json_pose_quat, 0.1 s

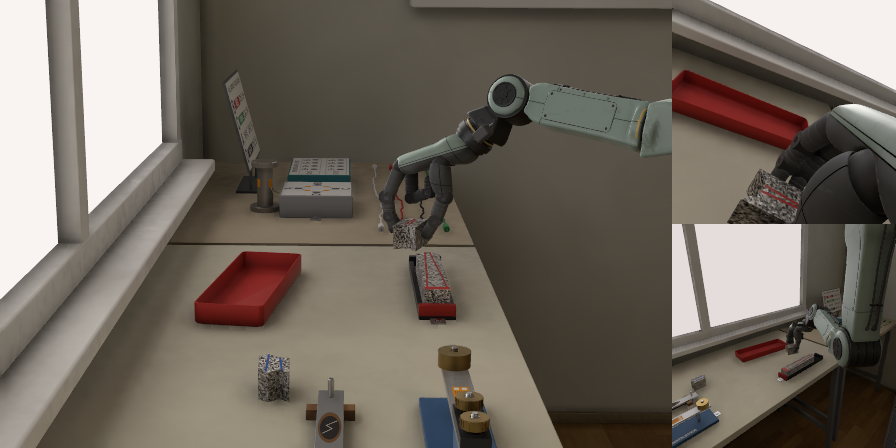R 395 -338 125, 19 2 -98, 71 -69 12, 35, tips 19 27 149, 31 81 150, 8 82 150, -13 52 67. Base. Camera 1089 1309 544, -31 -92 -23, -95 32 1
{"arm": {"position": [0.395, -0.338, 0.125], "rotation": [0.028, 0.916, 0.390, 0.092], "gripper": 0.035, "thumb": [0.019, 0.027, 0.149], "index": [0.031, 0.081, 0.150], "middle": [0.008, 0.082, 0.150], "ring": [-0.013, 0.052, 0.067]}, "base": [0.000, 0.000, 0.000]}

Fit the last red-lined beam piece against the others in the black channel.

{"arm": {"position": [0.372, -0.375, 0.123], "rotation": [0.026, 0.890, 0.445, 0.096], "gripper": 0.021, "thumb": [0.021, 0.045, 0.145], "index": [0.030, 0.073, 0.148], "middle": [0.008, 0.074, 0.148]}}
